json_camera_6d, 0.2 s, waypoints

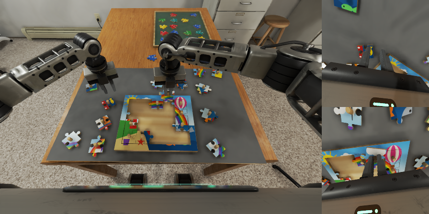R 31 -63 560, 1 54 84, 100 -8 4, 10. L -228 -78 582, 0 54 84, 93 -31 20, 26. Base. Head 0 57. Camera 514, 0 -54 -84
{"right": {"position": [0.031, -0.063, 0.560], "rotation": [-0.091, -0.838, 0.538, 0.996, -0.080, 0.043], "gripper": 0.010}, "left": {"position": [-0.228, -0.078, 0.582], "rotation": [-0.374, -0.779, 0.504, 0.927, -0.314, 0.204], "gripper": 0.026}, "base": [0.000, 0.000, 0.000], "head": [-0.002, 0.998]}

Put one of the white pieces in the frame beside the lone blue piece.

{"right": {"position": [-0.012, -0.054, 0.554], "rotation": [-0.195, -0.825, 0.530, 0.981, -0.167, 0.099], "gripper": 0.000}, "left": {"position": [-0.282, -0.101, 0.596], "rotation": [-0.374, -0.781, 0.501, 0.927, -0.313, 0.205], "gripper": 0.026}, "base": [0.000, 0.000, 0.000], "head": [-0.002, 0.998]}
